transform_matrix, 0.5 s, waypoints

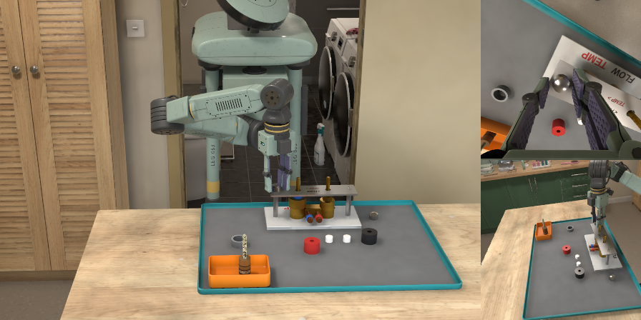R 624 35 115, 0 0 -100, -45 89 0, 34. Base. Camera 2307 -104 879, -92 2 -38, 3 100 0
matrix: -0.892 -0.452 -0.002 0.624 -0.452 0.892 0.003 0.035 0.000 0.004 -1.000 0.115; gripper: 0.034
base: 0.000 0.000 0.000

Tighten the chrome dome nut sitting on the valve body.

matrix: -0.894 -0.448 -0.002 0.624 -0.448 0.894 0.003 0.035 0.000 0.004 -1.000 0.115; gripper: 0.000
